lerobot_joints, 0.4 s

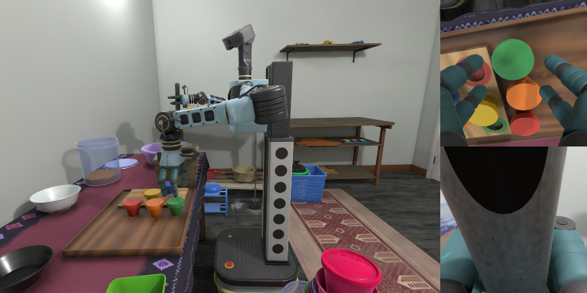R joints -40 69 47 133 52 -19 118, 523 -323 1077, 95 31 -5, 31 -95 0, 0, tips 19 12 115, 19 -17 84, -19 -20 80, -19 10 103. L joints 97 107 -109 126 81 -82 -77, 310 428 809, 0 0 -100, 12 99 0, 59, tips 19 38 131, 19 -38 131, -19 -38 131, -19 38 131. Torso joints 605. Base. Camera 118 1118 1106, 5 -97 -22, -100 -5 -2
{"right_j1.pos": -40.5, "right_j2.pos": 69.1, "right_j3.pos": 46.9, "right_j4.pos": 132.6, "right_j5.pos": 52.0, "right_j6.pos": -18.7, "right_j7.pos": 118.1, "right_grip.pos": 0, "right_thumb_x.pos": 18.6, "right_thumb_y.pos": 12.5, "right_thumb_z.pos": 114.5, "right_index_x.pos": 18.6, "right_index_y.pos": -16.9, "right_index_z.pos": 83.8, "right_middle_x.pos": -18.6, "right_middle_y.pos": -20.3, "right_middle_z.pos": 80.3, "right_ring_x.pos": -18.6, "right_ring_y.pos": 10.4, "right_ring_z.pos": 102.9, "left_j1.pos": 97.0, "left_j2.pos": 107.2, "left_j3.pos": -108.5, "left_j4.pos": 126.3, "left_j5.pos": 81.2, "left_j6.pos": -81.8, "left_j7.pos": -76.7, "left_grip.pos": 53, "left_thumb_x.pos": 18.9, "left_thumb_y.pos": 38.0, "left_thumb_z.pos": 130.8, "left_index_x.pos": 18.6, "left_index_y.pos": -37.6, "left_index_z.pos": 131.1, "left_middle_x.pos": -18.6, "left_middle_y.pos": -37.9, "left_middle_z.pos": 131.0, "left_ring_x.pos": -18.6, "left_ring_y.pos": 37.7, "left_ring_z.pos": 130.9, "t1.pos": 604.8, "forward.pos": 0.0, "left.pos": 0.0, "turn_left.pos": 0.0}

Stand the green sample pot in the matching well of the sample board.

{"right_j1.pos": -41.1, "right_j2.pos": 70.1, "right_j3.pos": 48.6, "right_j4.pos": 132.9, "right_j5.pos": 54.0, "right_j6.pos": -20.8, "right_j7.pos": 117.5, "right_grip.pos": 0, "right_thumb_x.pos": 18.6, "right_thumb_y.pos": 24.7, "right_thumb_z.pos": 104.2, "right_index_x.pos": 18.6, "right_index_y.pos": -21.0, "right_index_z.pos": 84.7, "right_middle_x.pos": -18.6, "right_middle_y.pos": -23.3, "right_middle_z.pos": 84.3, "right_ring_x.pos": -18.6, "right_ring_y.pos": 18.3, "right_ring_z.pos": 91.5, "left_j1.pos": 93.8, "left_j2.pos": 105.3, "left_j3.pos": -112.6, "left_j4.pos": 124.2, "left_j5.pos": 78.2, "left_j6.pos": -75.1, "left_j7.pos": -76.0, "left_grip.pos": 53, "left_thumb_x.pos": 18.9, "left_thumb_y.pos": 38.7, "left_thumb_z.pos": 130.8, "left_index_x.pos": 18.6, "left_index_y.pos": -37.8, "left_index_z.pos": 131.1, "left_middle_x.pos": -18.6, "left_middle_y.pos": -37.6, "left_middle_z.pos": 131.0, "left_ring_x.pos": -18.6, "left_ring_y.pos": 37.4, "left_ring_z.pos": 131.0, "t1.pos": 605.3, "forward.pos": 0.1, "left.pos": 0.1, "turn_left.pos": 0.0}
